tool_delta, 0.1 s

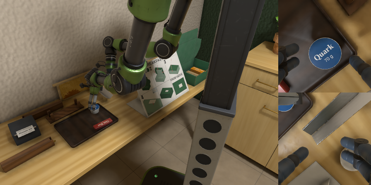R -184 646 1057, -12 99 0, -12 -2 99, 48, tips 0 -33 145, 12 32 146, -12 32 147. L -273 721 952, -21 98 1, 2 0 100, 75, tips 0 47 145, 12 -46 147, -12 -46 147. Base. Camera 794, 0 56 83, 100 0 0

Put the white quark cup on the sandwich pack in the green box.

R500500500500500500501t500500500i500500500m500501500 L495500526500500500500t500500500i500501500m500501500 B500500500
